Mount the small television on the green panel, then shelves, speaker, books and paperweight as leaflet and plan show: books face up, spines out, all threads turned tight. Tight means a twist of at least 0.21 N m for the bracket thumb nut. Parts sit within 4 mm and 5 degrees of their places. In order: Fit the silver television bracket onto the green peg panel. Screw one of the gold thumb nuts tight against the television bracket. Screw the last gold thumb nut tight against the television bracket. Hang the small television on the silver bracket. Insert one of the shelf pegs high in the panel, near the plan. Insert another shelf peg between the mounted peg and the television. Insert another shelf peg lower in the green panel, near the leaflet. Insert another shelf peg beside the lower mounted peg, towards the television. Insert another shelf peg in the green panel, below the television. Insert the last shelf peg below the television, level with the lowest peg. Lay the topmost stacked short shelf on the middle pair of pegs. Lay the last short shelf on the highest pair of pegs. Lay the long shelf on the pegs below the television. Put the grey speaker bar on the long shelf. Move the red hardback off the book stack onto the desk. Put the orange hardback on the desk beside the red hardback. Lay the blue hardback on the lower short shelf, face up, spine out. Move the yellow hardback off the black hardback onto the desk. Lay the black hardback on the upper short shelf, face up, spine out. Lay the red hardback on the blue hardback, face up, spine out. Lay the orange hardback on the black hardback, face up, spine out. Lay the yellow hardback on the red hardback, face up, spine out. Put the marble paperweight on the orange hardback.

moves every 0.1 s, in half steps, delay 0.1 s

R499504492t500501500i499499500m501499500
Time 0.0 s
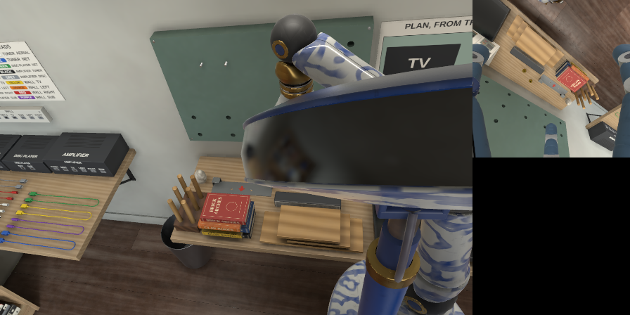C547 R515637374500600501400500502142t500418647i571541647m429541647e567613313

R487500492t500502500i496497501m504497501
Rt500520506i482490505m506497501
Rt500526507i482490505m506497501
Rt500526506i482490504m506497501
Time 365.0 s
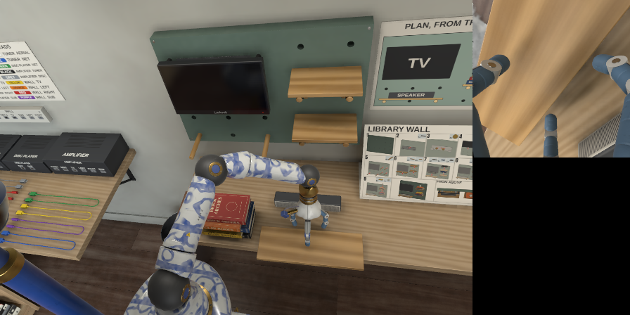C547 R520784409496598478518522596104t500440646i552530647m448529647e452686407

hold
hold
R496496478514492498500t500503500i498499500m503499500
R489490454531482496500t500509500i493496500m508496500
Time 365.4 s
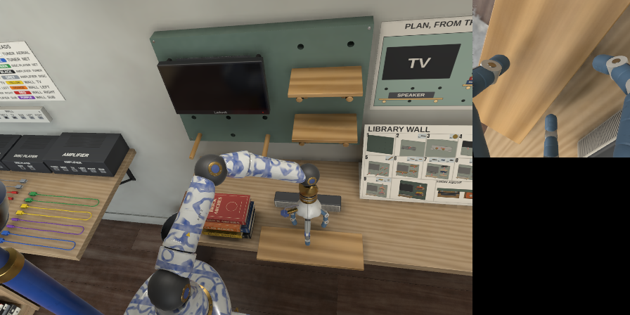C547 R520784409496598479517521596104t500440646i552530647m448530646e452686407

R485486434544476495500t500512500i490494500m511494500e517392423
R483488426549470492500i490494500m511494500e539388391
R483492422552468489500t500506500i490494500m510494500
R482494420554468483500t500503500i490494500m510494500
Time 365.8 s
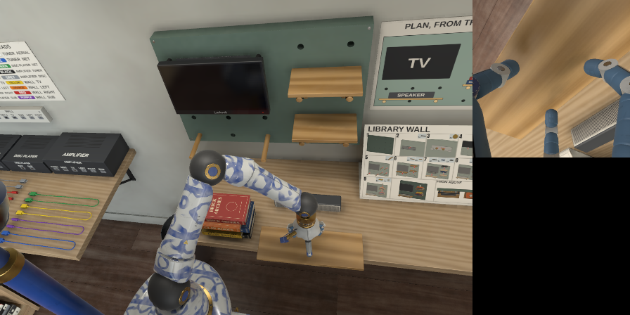C547 R517781395502599513498487599080t500452646i542524647m459524646e455665391

R483496422555468481500t500507500i490495500m504497500
R483500426553468477500t500511500i496498500m504497500
R486506433554470474500t500503500m501499500
R492512440554472470500t500506498i490494497m512493497
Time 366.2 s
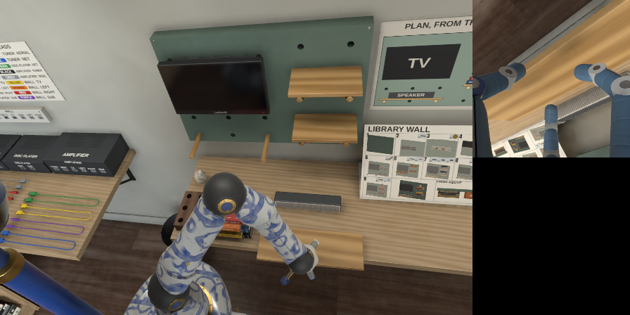C547 R513781380510586550472454584062t500461647i533519647m466519647e470654361

R493516443555474467500t500502500i498499500m502499500
R492518451554478465500t500508499i492495498m508496498
R493522457555480461500t500517496i482490494m517490494
R495526467554482459500t500500501i500500501m500500501
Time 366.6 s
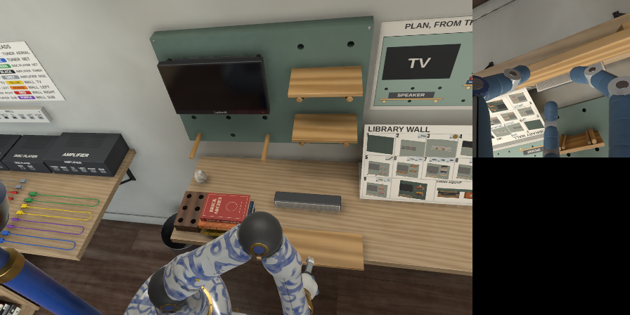C547 R512784369516557581445437555048t500466646i527516645m473515645e488667341

R495530476551486463500i508504502m493504502
R495530485547490464500m488507504
R497526493540494468500i507504501
R499522498532498474500t500499500
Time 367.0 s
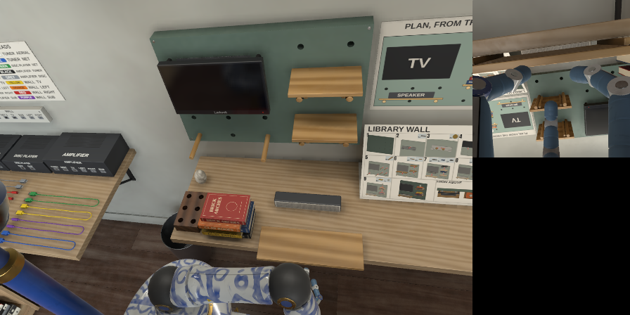C547 R511789365518520596423442527053t500465647i530517646m471517646e500693322

R499518503526498481500
R500514504519500484500
R501508502511500490500
R500504500
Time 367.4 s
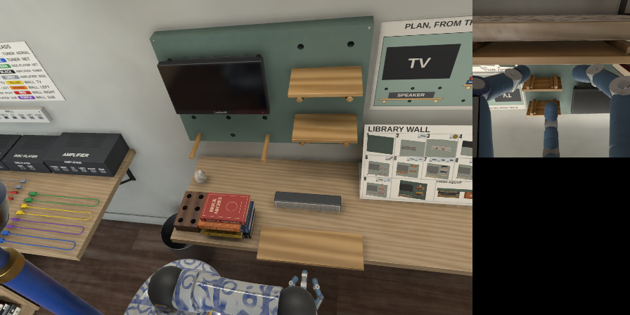C547 R511792365519500598415450516055t500464647i531518646m469517647e502710315

hold
hold
R508506523498500501500
R517510545
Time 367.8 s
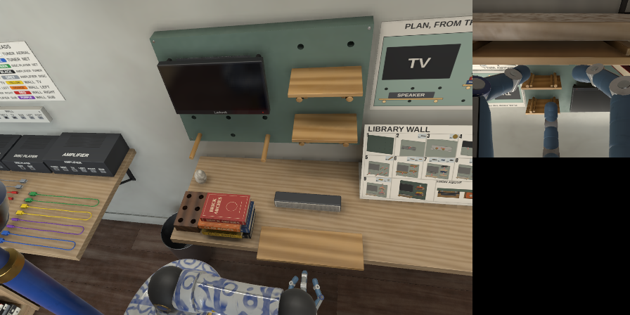C547 R512792366519500598415450516055t500464647i531518646m469517647e502711314

R520512557498498501500
R518510562
R515508559
R512502554
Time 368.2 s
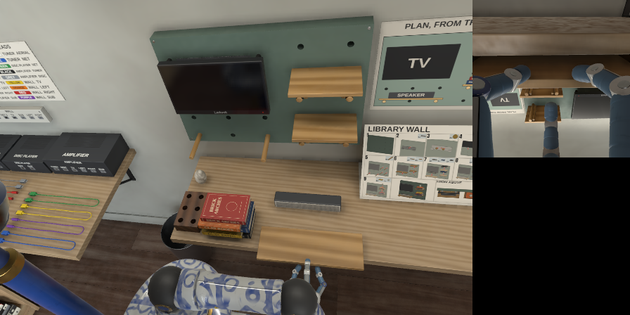C547 R516794379517500599415450515055t500464647i531518646m469517647e503713321

R509498542
R506496532
R502496519
R501498506
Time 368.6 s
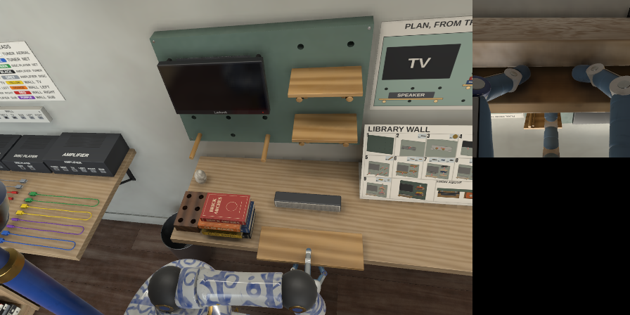C547 R517794387517500598415450515055t500464647i531518646m469517647e504712326

hold
hold
Rt500509500i492495500m507496502
Rm514492496
Ri493496500m516491494
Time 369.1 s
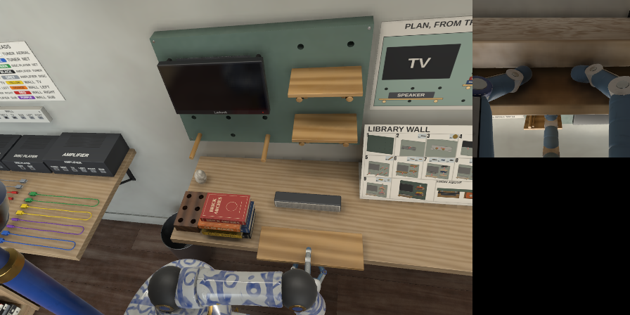C547 R517794387518500598415450516048t500469647i528516646m472516648e504712327

Rt500504500m516491493
Rt500504499i497499500m515492492
Rt500505499i496499500m514492491
Rt500505498i496499500m514492490
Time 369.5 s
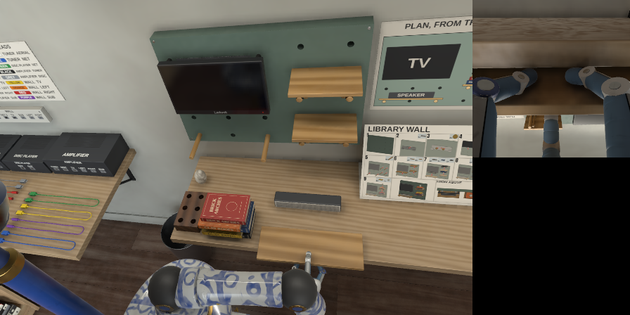C547 R518794387518500598415450516029t500473647i524513647m489506641e504712327

Rt500506498i495499499
Ri495500499m513492490
Ri494501498
Rt500506498
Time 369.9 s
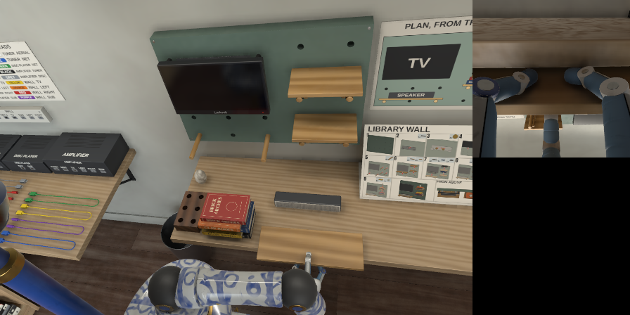C547 R518794387518501598415450516027t500473647i523513647m490506640e504712327

hold
R500496500
R499476498
R499454494
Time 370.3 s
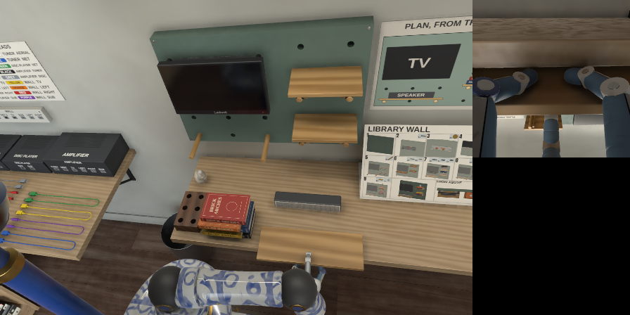C547 R518794387518501598415450516027t500473647i524512647m490506639e504712327

R499442494t500501500i498502500
R499440498i496504500
R504438518i493507500
R507432539t500502499i489509499
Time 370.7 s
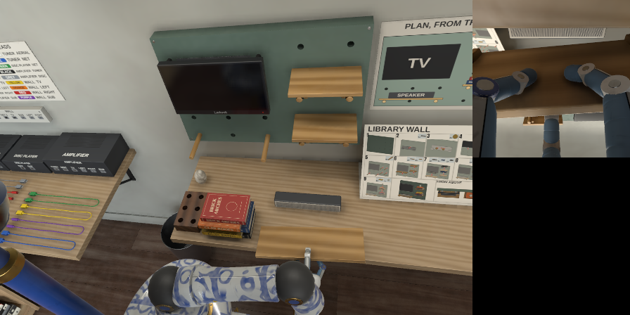C547 R517782387518502598415450516029t500472647i527510647m491506639e502701327

R507420543t500503499i488509498
R506406532t500504498i487508497
R503400516
R501402502
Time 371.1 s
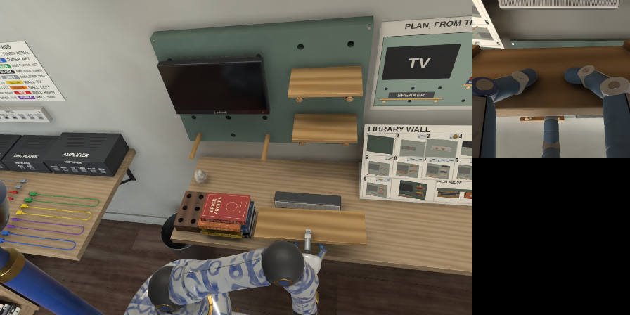C547 R519764395518501598415450516028t500472647i524512647m490506639e498684331

R497418484
R494436468
R493458461
R494478463
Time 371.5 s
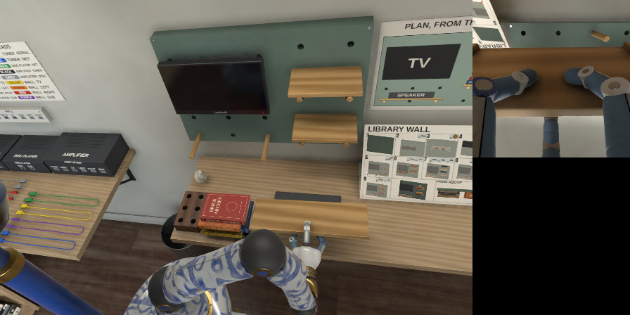C547 R518747390518501598415450516028t500473646i524513647m490506639e488668330

R496492478
hold
R500498500
hold
hold
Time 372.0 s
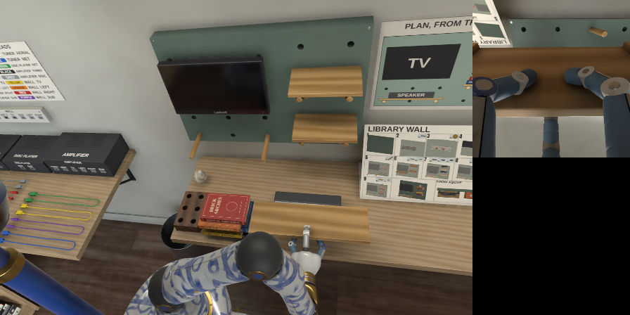C547 R518746386518501598415450516028t500473646i524513647m489506639e487666328

B500505500
B500514500
B500523500
B500532500
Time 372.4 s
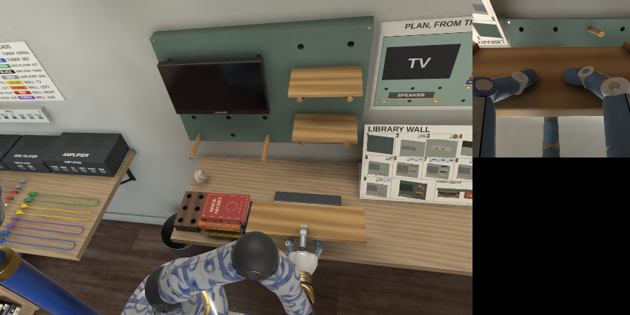C547 R514746387518501598415450516028t500473646i524513647m489506639e484666328

R500498500503500501500 B500540500
B500546500
B500551500
B500554499
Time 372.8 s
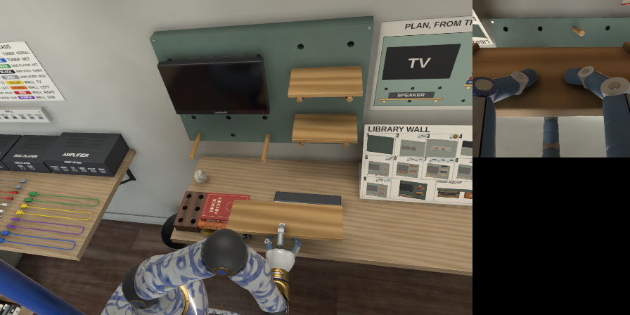C547 R496746391517500598415449515028t500473646i524513647m489506639e468666332

B500556499
B499555500
B499553500
B500549500
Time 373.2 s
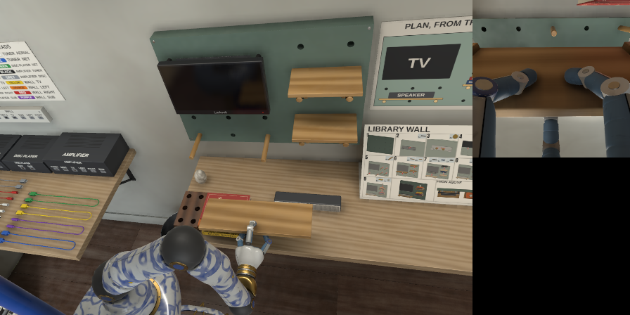C547 R472746395518500598415449515028t500473646i524513647m489506639e445666336

B500543500
B500536500
B500528500
B500518500
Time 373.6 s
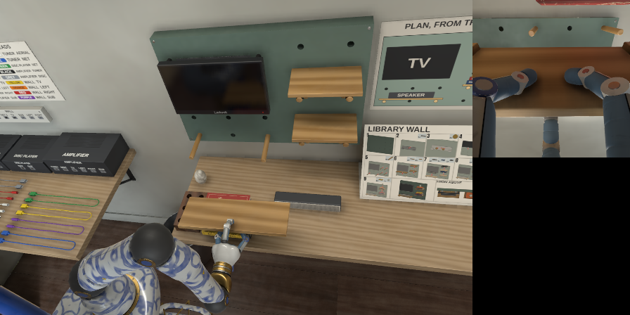C547 R455746398518500598415449515028t500473646i524513647m489506639e426666340

B500509500
hold
hold
R499480498
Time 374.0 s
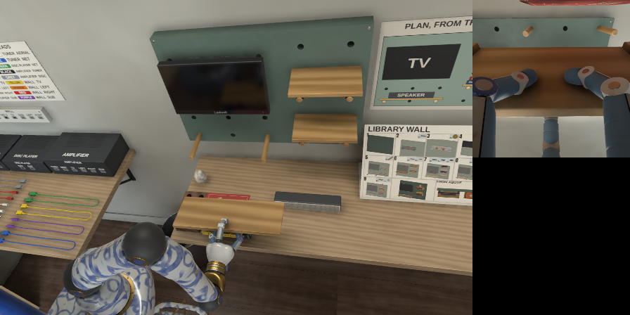C547 R452746399518500598415449515028t500473646i524513647m489506639e421666341

R498462496
R497456495
R497458495
R500460496
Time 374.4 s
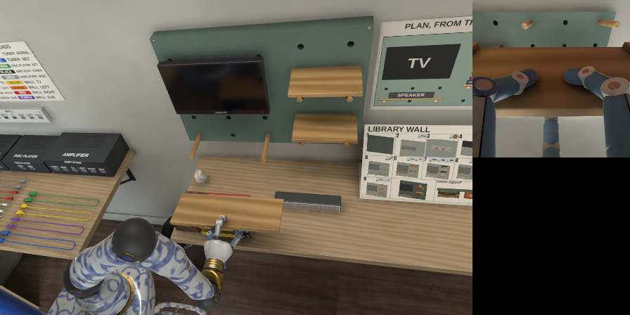C547 R452739398518501598415449516028t500473646i524513647m489506640e417661341

R498466496
R499480498
hold
hold
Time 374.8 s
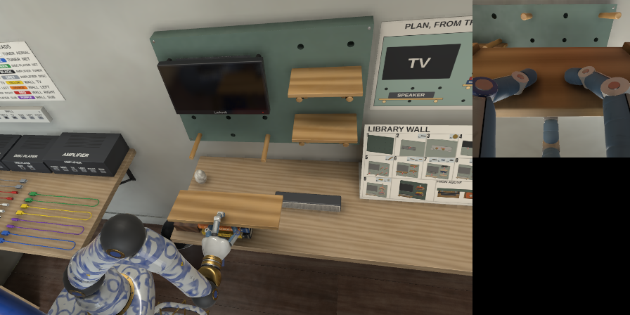C547 R452733398518501598415449516028t500473646i524513647m489506640e413656341

hold
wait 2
B498499500
B493496500
B489494500
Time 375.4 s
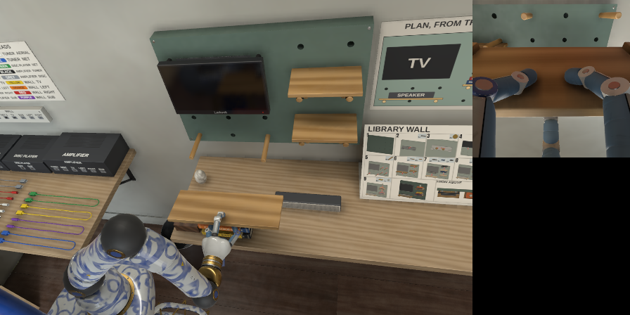C547 R452733397518500598415449515028t500473646i524513647m489506640e413657341

B491495500
hold
hold
hold
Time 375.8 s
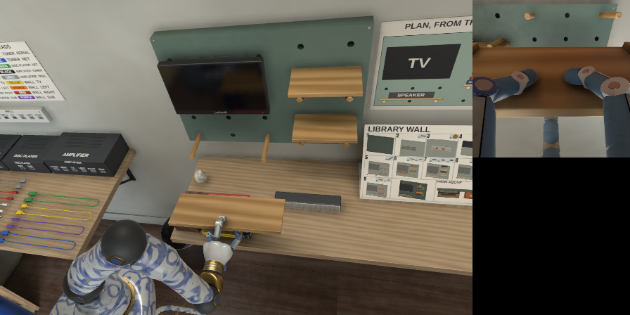C547 R453733394518500598415449515028t500473646i524513647m489506640e414657337

R499498498
hold
hold
R499480498
R498462496
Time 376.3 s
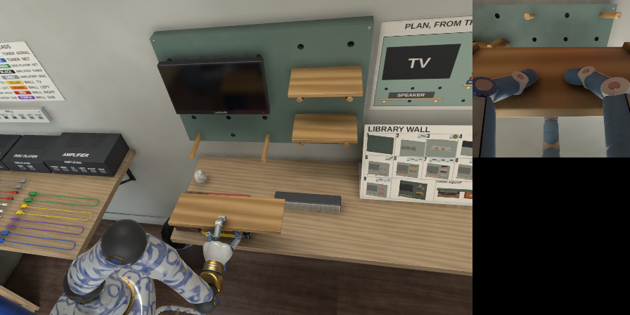C547 R453734394518500598415449515028t500473646i524513647m489506640e414657337

R497454495
R499456494
R500462496
R499468498
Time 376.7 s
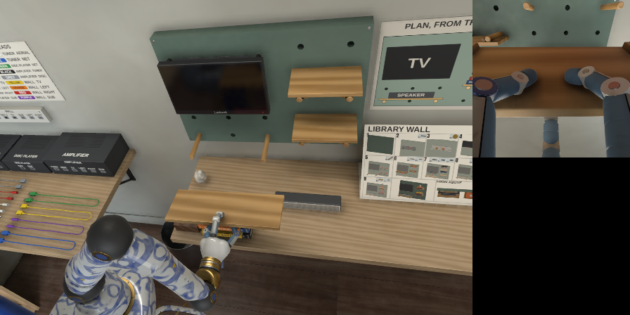C547 R453725393518501598415449516028t500473646i524513647m489506640e407651338

R499480498
hold
hold
hold
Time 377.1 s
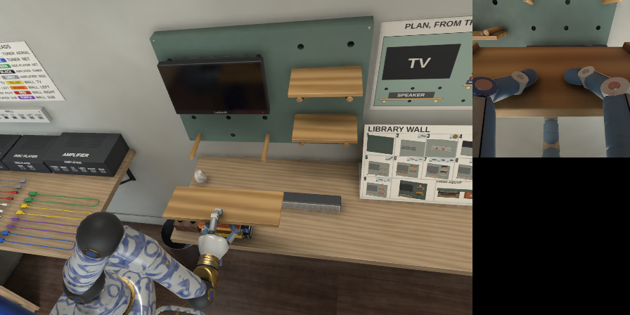C547 R453721392518500598415449515028t500473646i524513647m489506640e404648338

B498498500
B492493501
B486489501
B485488501
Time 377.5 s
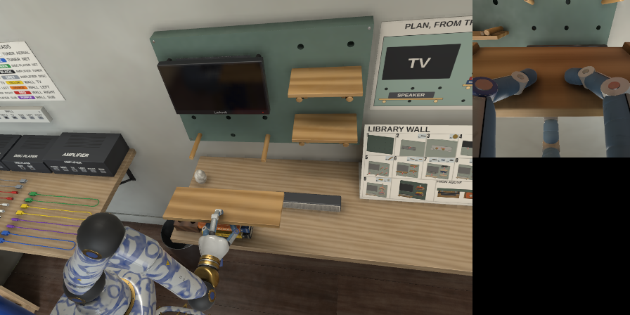C547 R453721391518500598415450515028t500473646i524513647m489506640e405648336

B490492501
hold
hold
hold
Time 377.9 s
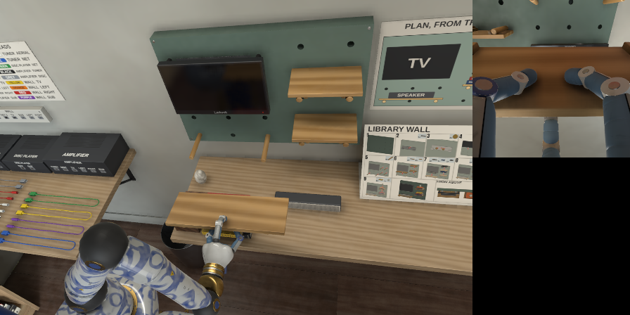C547 R456721386517500598415449515028t500473646i524513647m489506640e408649331

hold
hold
R500494500
R499480498
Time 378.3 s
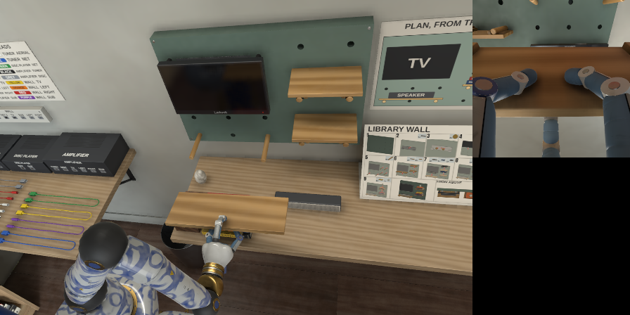C547 R456721386517500598415449515028t500473646i524513647m489506640e408649331

R498466496
R497456495
R497456495
R497462495
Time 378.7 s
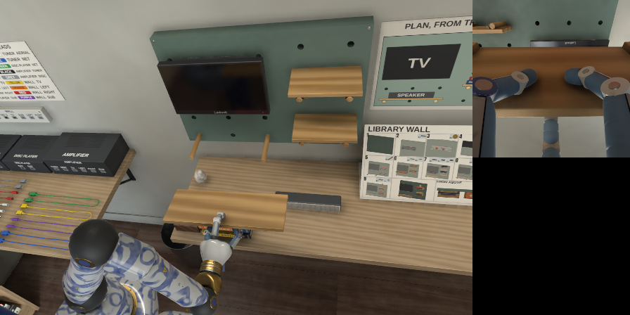C547 R456715385517500598415449515028t500473646i524513647m489506640e403645332

R500468496
R501480497
hold
hold
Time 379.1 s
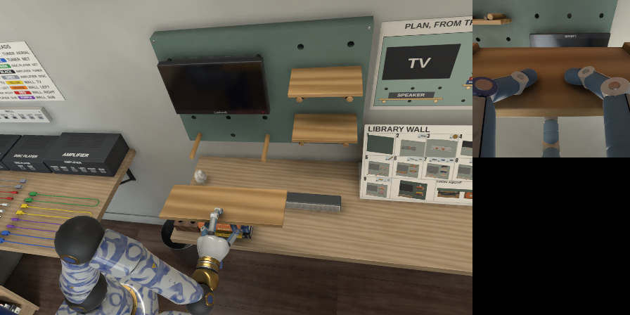C547 R456709385517500599415449515028t500473646i524513647m489506640e398642332

hold
B497495500
B492487499
B490483498
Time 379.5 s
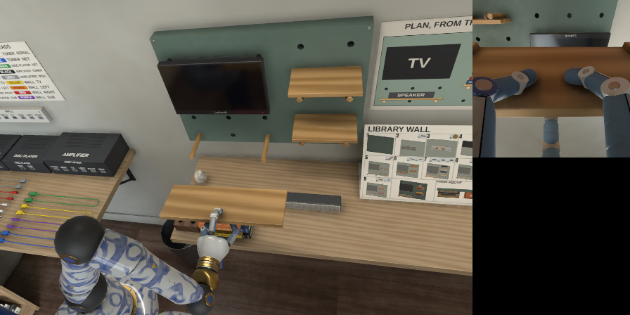C547 R456709384517500598415450515028t500473646i524513647m489506640e398642332

B491485498
hold
hold
hold
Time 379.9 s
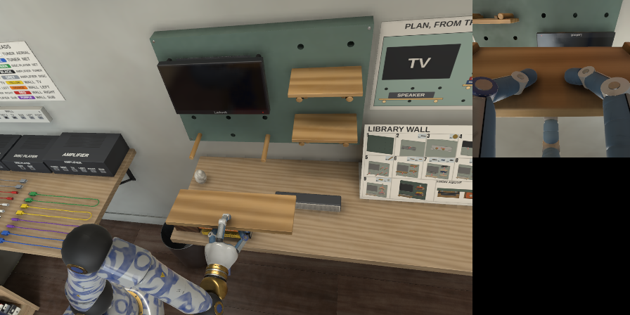C547 R462709379518500598415449515028t500473646i524513647m489506640e403642327

hold
hold
hold
R491508522
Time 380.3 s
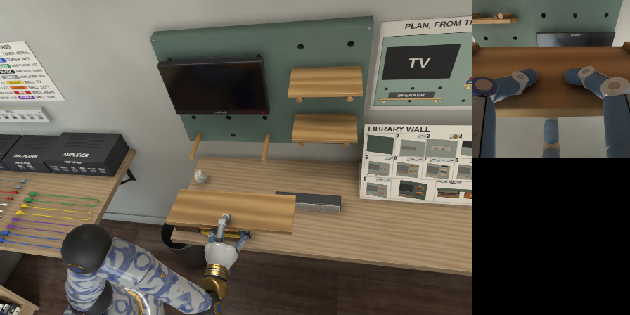C547 R461709379518500598415449515028t500473646i524513647m489506640e403642327

R485520547
R481526571502500499500
R479526583504502498500
R477528591
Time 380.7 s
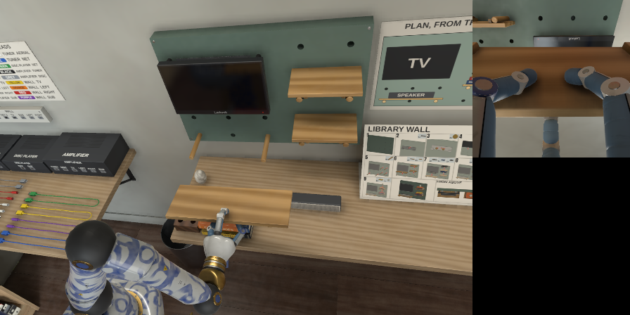C547 R459712388518500598415450515028t500473646i523513647m489506640e405643330

R477526595
R479524596
R478524594502500499500
R476526593
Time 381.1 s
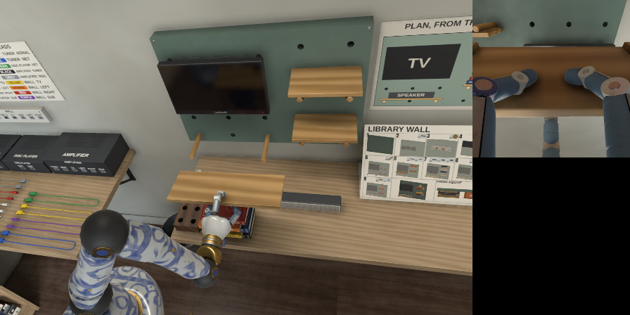C547 R454718409518498598415450515028t500473646i524513647m489506640e409646338

R474526594502502499500
R472526591
R473526584
R476524571502500499500
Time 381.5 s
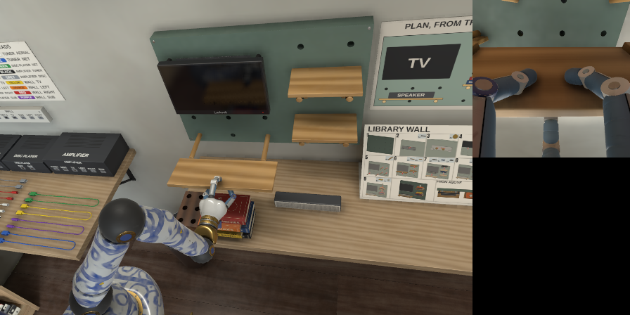C547 R449725429519497598415450515028t500473646i524513647m489506640e414650348

R477524559
R480520547
R483514535
R491506518
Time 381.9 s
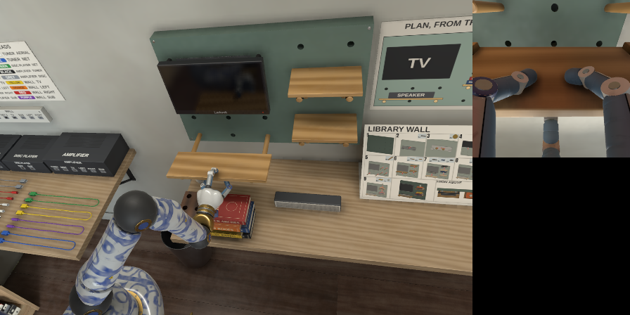C547 R444730443519497598415450515028t500473646i524513647m489506640e417656356

R496500506
R500498500502502499500
hold
hold
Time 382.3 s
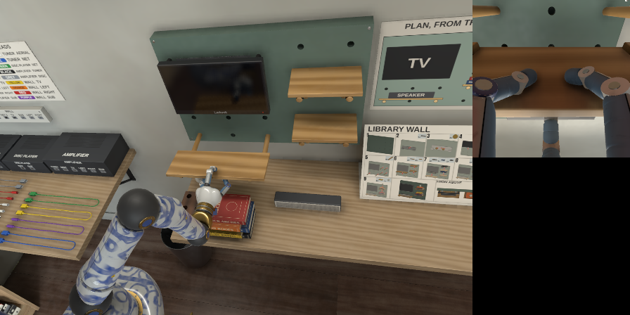C547 R443731445520497598415450515028t500473646i524513647m489506640e418657358

R505500524e507510506
R508506549e510518517
R512510563e511524528
R512508567
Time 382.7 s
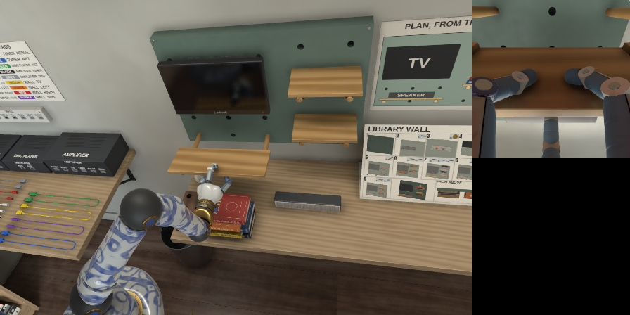C547 R444732451520497598415450516028t500473646i524513647m489506640e419659360

R513508569
R511510570
R512508567
R511508566
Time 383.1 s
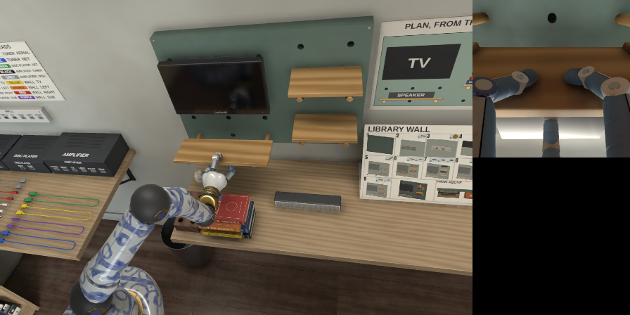C547 R447735466520496598415450515028t500473646i524513647m489506640e421665368

R510510559500500500500
R508512549
R506516531
R502520514
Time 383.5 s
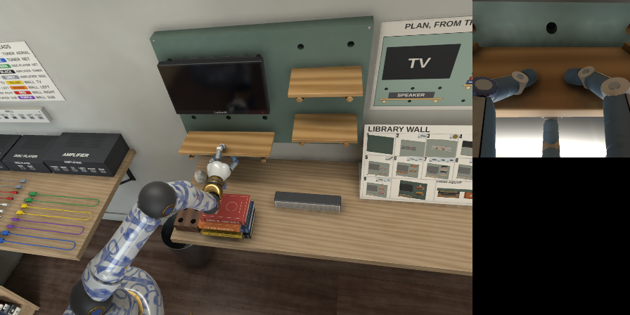C547 R449738479519497598415450515028t500473646i524513647m489506640e421672375

R501522506
R499522503
R500518500
R500518500
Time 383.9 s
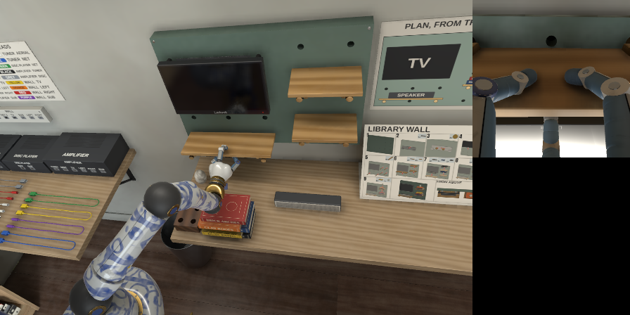C547 R450743481520497598415450515028t500473646i523513646m489506639e423676377

R501512506
R501504511
R502502513
R503502512
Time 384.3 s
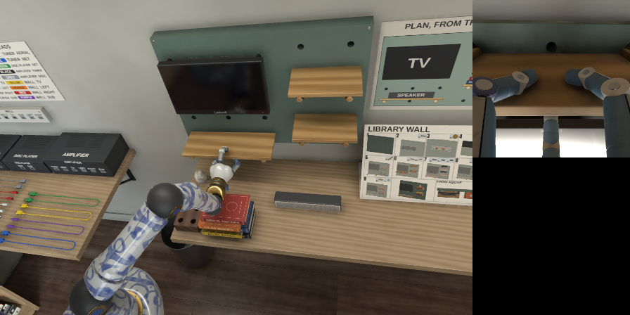C547 R450745482520496598415450515028t500473646i523514646m490506639e423679379

Rt500501501i500499500
Ri501498501
Rt500501502
Rt500503501i499499500
Rt500504499i497500499
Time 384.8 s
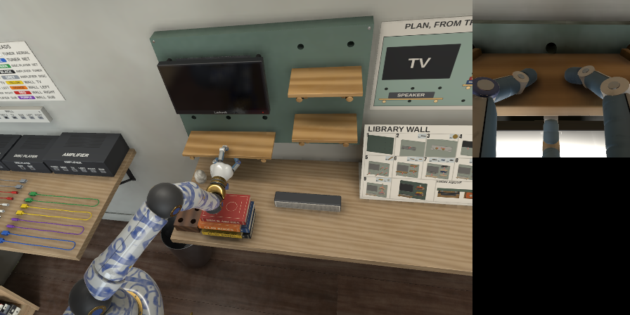C547 R450745483520496598415450515028t500472648i525512647m490505638e423679379

R503502501t500505498i496501499
R504502498
hold
R503502501t500501498i499501499
Rt500501497i498502499
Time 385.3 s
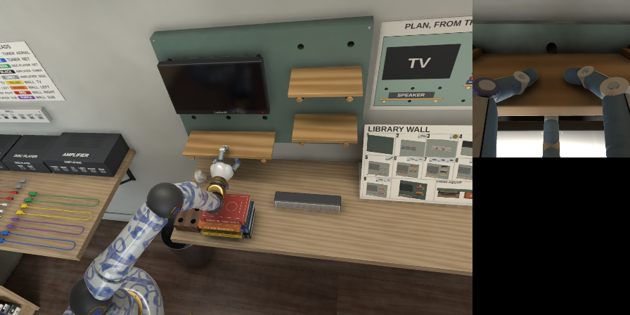C547 R450745483520496598415450515028t500473648i524512647m490506638e423679379

R503504501t500502497i497503499
Rt500504497i496504499
Rt500506498i495504499
Rt500502500i494504499m497502500
Rt500499501i493504499m493504499
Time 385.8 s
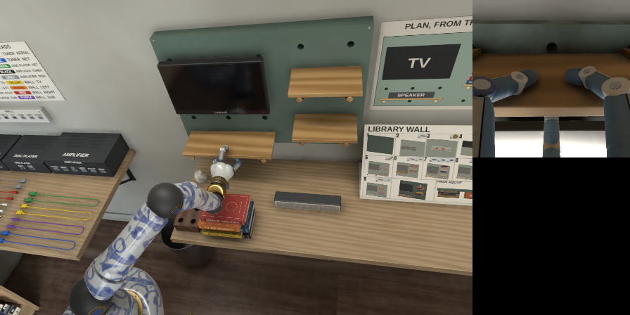C547 R450745483519496598415450515028t500473645i524514646m491506638e423679379

R503502501500500500500t500496502i492503499m492504500
Rt500495502i494500500m491503500
R499498498t500498501i496497500m489505502
R499498498500500500500i498495500m488506503
